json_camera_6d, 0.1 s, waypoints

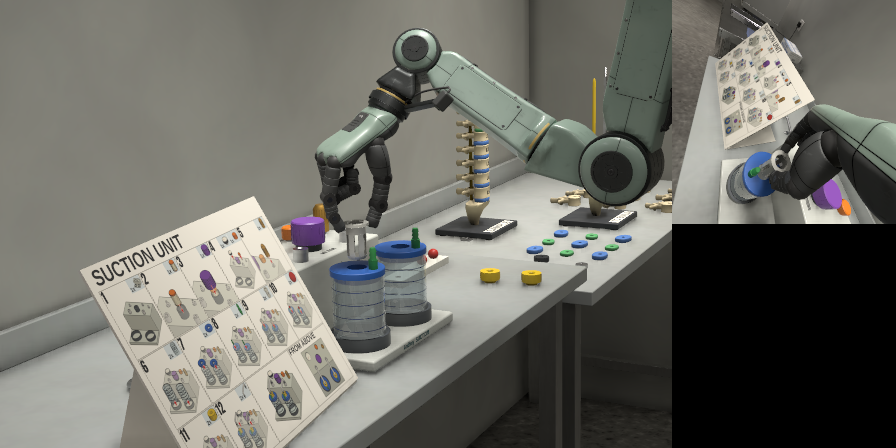R 29 -8 1664, 5 97 22, -92 13 -36, 19, tips 20 30 148, 20 83 149, 8 54 76, -14 51 68. Base. Camera 568, -4 -98 -22
{"arm": {"position": [0.029, -0.008, 1.664], "rotation": [0.379, 0.190, -0.906, -0.924, 0.129, -0.360], "gripper": 0.019, "thumb": [0.020, 0.030, 0.148], "index": [0.020, 0.083, 0.149], "middle": [0.008, 0.054, 0.076], "ring": [-0.014, 0.051, 0.068]}, "base": [0.000, 0.000, 0.000]}

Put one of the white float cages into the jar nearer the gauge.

{"arm": {"position": [0.028, -0.006, 1.663], "rotation": [0.379, 0.186, -0.906, -0.924, 0.122, -0.362], "gripper": 0.005, "thumb": [0.021, 0.038, 0.146], "index": [0.021, 0.074, 0.148], "middle": [0.008, 0.054, 0.076], "ring": [-0.014, 0.051, 0.068]}, "base": [-0.001, 0.000, 0.000]}
